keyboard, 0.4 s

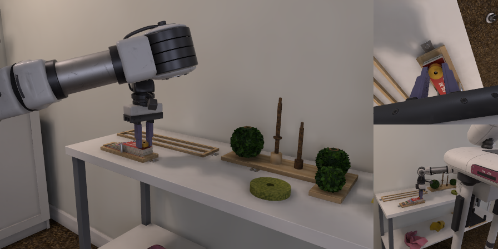R -130 274 932, -1 100 0, -78 -1 -63, 25. Base. Camera 1105, 0 23 97, 100 0 0

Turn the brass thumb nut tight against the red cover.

> q1 z10
